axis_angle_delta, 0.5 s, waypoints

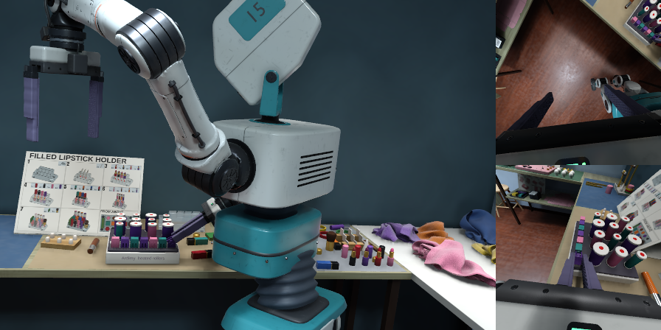R 446 -120 865, 53 60 -60, 75 -67 0, 17. L 306 398 1242, 0 0 -100, 0 -100 0, 128. Base. Camera -534 991 1390, 54 -82 -18, -82 -56 9

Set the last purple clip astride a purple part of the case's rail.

right position: 0.0 -0.3 1.0; rotation: -0.74 0.65 -0.20 5.8; gripper: 0.0
left position: 0.1 -0.1 0.0
base: 0.0 0.0 0.0
